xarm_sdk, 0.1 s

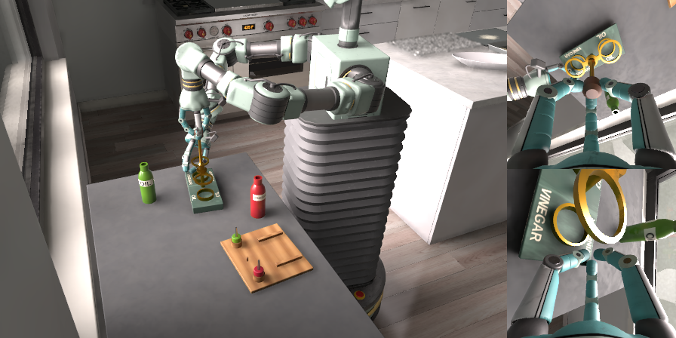R 590 51 42, 43 65 -63, 90 -21 39, 9, tips 0 -12 147, 11 6 147, -11 7 147. L 556 145 231, 0 0 -100, -9 100 0, 20, tips 0 21 146, 15 -12 144, -11 -7 143. Base. Camera 623 1353 880, -17 -82 -55, -98 20 0
right.set_servo_cartesian([589.7, 51.5, 42.0, 148.7, -42.1, 98.7])
right.set_gripper_position(52)
right.move_thumb(0.0, -12.2, 146.7)
right.move_index(10.9, 5.9, 146.6)
right.move_middle(-10.7, 6.7, 147.0)
left.set_servo_cartesian([555.7, 144.7, 230.8, 179.7, -0.1, -174.8])
left.set_gripper_position(117)
left.move_thumb(0.0, 21.5, 145.9)
left.move_index(14.9, -11.7, 144.4)
left.move_middle(-10.9, -6.9, 143.1)
base.move(0.0, 0.0, 0.0)

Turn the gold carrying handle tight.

right.set_servo_cartesian([591.6, 48.8, 34.6, 149.0, -41.5, 98.0])
right.set_gripper_position(77)
right.move_thumb(0.0, -19.2, 148.8)
right.move_index(11.2, 6.0, 146.7)
right.move_middle(-10.5, 6.8, 147.1)
left.set_servo_cartesian([553.1, 143.6, 231.5, 179.8, -0.2, -213.3])
left.set_gripper_position(119)
left.move_thumb(0.0, -11.4, 124.9)
left.move_index(-16.1, 12.3, 115.4)
left.move_middle(18.5, 11.2, 116.7)
